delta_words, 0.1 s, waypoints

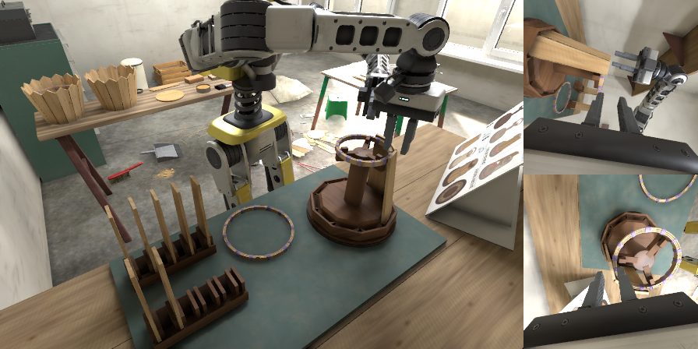R 271 327 541, 3 100 -3, -78 4 62, 24. L 278 335 731, -35 0 -94, 0 -100 0, 26. Base. Camera 568, -1 59 81, 100 1 0

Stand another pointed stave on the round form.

R right 1 up 12 near 1 tipaway 1 L right 0 tipaway 0 B500500500
